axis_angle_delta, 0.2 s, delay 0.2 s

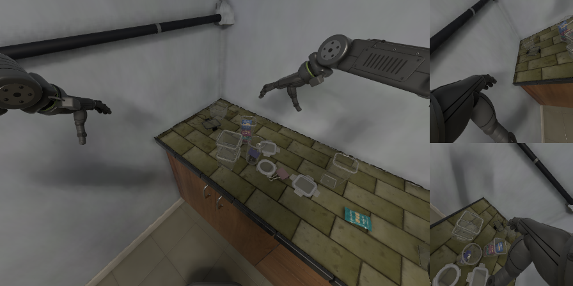R 620 -222 337, 0 -1 -100, 65 76 -1, 81, tips 12 -29 92, 18 107 92, 3 107 94, -10 108 90, -25 102 74. L 488 333 344, -1 0 -100, -100 0 1, 81, tips 12 28 93, 18 -106 93, 3 -107 94, -11 -107 91, -25 -101 75. Base. Head 0 45. Camera 136 1 633, 71 0 -71, 0 -100 0

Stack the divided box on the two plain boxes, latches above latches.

right position: 0.0 0.0 0.0; thumb: 0.0 0.0 -0.1; index: 0.0 0.0 -0.1; middle: 0.0 0.0 0.0; ring: 0.0 0.0 0.0; little: 0.0 0.1 -0.1
left position: 0.0 0.0 0.0; rotation: 0.31 -0.94 0.14 0.1; thumb: 0.1 0.1 -0.1; middle: 0.0 0.0 0.0; ring: 0.0 0.0 0.0; little: -0.1 -0.2 -0.3
base: 2.2 2.2 -10.0
